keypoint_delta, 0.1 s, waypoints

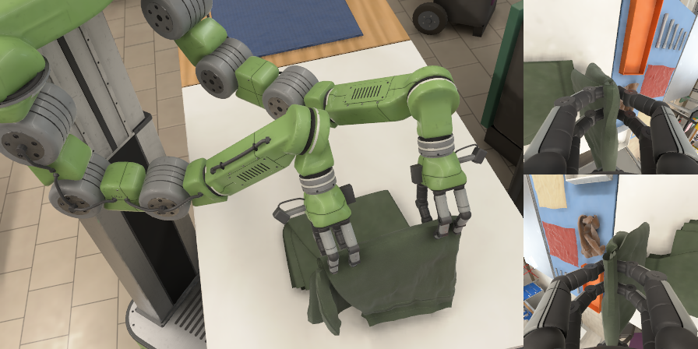R 38 815 489, 18 87 -47, -24 50 83, 3, tips 18 -11 144, 18 8 143, -18 9 143, -18 -11 144. L 231 816 543, 9 87 -49, 24 -50 -83, 3, tips 18 11 144, 18 -8 143, -18 -10 143, -18 9 144. Base. Camera 1064, -10 75 65, 99 13 0

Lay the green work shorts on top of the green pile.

R489540529501502506503498498t500523487i500468479m500469481r500534478 L488540530503502504505498496t500477487i500531480m500532479r500467479 B500500500
